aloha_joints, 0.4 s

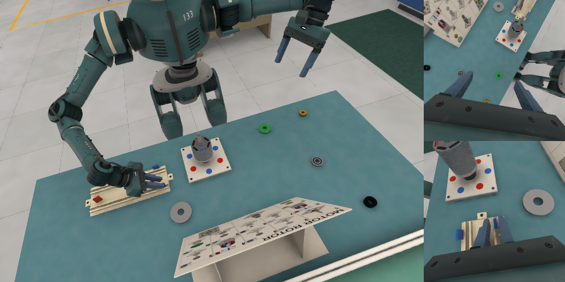R joints 50 49 -59 80 -76 71 -76, 492 -207 871, -3 65 -76, 100 5 1, 19. L joints 92 74 -64 106 -66 96 -33, 412 302 1159, 13 -40 -91, -95 -31 0, 90. Torso joints 423. Base. Camera 935 -53 1591, -61 9 -79, 28 95 -11
[1.608, 1.289, -1.121, 1.856, -1.155, 1.672, -0.576, 0.82, 0.865, 0.857, -1.027, 1.403, -1.318, 1.243, -1.334, 0.17, 0.423, 0.000, 0.000, 0.000]

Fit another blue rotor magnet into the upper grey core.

[1.608, 1.289, -1.121, 1.856, -1.155, 1.671, -0.577, 0.82, 0.852, 0.839, -1.032, 1.371, -1.323, 1.235, -1.366, 0.17, 0.423, 0.000, 0.000, 0.000]
